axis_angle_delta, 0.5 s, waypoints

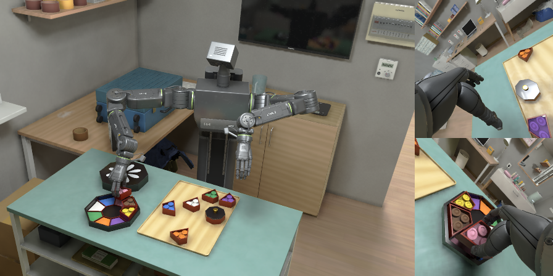R 519 -409 73, 0 0 -100, 96 -26 0, 49, tips 12 9 105, 19 71 105, 5 71 105, -9 36 47, -19 35 42. L 529 91 235, 0 0 -100, -100 0 0, 81, tips 13 10 103, 18 -89 104, 3 -90 105, -11 -90 102, -24 -88 86. Base. Camera 1939 -6 1143, -88 -3 -48, -6 100 6

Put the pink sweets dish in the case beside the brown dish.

right position: 0.0 0.0 -2.9; rotation: -0.25 -0.01 0.97 0.1; gripper: 3.4; thumb: 0.1 1.9 -0.2; index: 0.0 -0.9 -0.1; middle: 0.1 -1.0 -0.2; ring: 0.0 0.0 0.0; little: 0.0 0.0 0.0
left position: 0.0 0.0 0.0
base: 0.0 0.0 0.0
